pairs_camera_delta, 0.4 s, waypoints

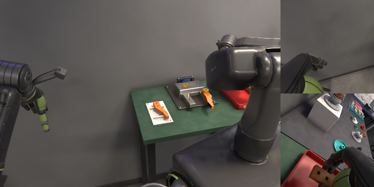R 483 -60 919, 5 85 52, 99 -10 7, 23, tips 15 27 124, 23 65 125, 6 65 126, -10 42 56, -22 42 51. L -307 78 607, 6 85 52, 46 44 -77, 96, tips 15 12 123, 21 -106 124, 4 -106 125, -13 -107 122, -28 -104 102. Base. Camera 545, -6 -85 -52

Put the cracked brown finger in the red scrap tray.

R: position x=+3 y=+29 z=+19 grip=-14 thumb thumb_x=+1 thumb_y=+19 thumb_z=-5 index index_x=+0 index_y=-9 index_z=-3 middle middle_x=-1 middle_y=-9 middle_z=-4 ring ring_x=+0 ring_y=+0 ring_z=+1 little little_x=+1 little_y=+0 little_z=+1 | L: position x=+0 y=+0 z=+0 | base forward=+0 left=+0 turn_left=+0.0
